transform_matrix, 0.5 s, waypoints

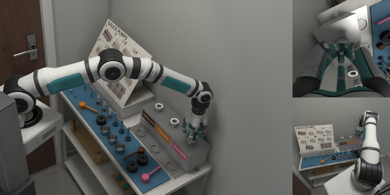R 562 -509 165, 0 0 -100, 9 100 0, 14, tips 0 -14 146, 14 -5 146, 9 13 146, -9 12 146, -13 -4 146. Base. Camera -564 -906 1330, 66 39 -64, 57 -82 9
matrix: -0.996 0.090 0.002 0.562 0.090 0.996 -0.002 -0.509 -0.002 -0.002 -1.000 0.165; gripper: 0.014; thumb: 0.000 -0.014 0.146; index: 0.014 -0.005 0.146; middle: 0.009 0.013 0.146; ring: -0.009 0.012 0.146; little: -0.013 -0.004 0.146
base: 0.000 0.000 0.000

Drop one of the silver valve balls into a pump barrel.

matrix: -0.996 0.090 0.001 0.562 0.090 0.996 -0.002 -0.470 -0.001 -0.002 -1.000 0.187; gripper: 0.028; thumb: 0.000 -0.023 0.147; index: 0.020 -0.007 0.147; middle: 0.013 0.017 0.147; ring: -0.013 0.018 0.147; little: -0.021 -0.007 0.146
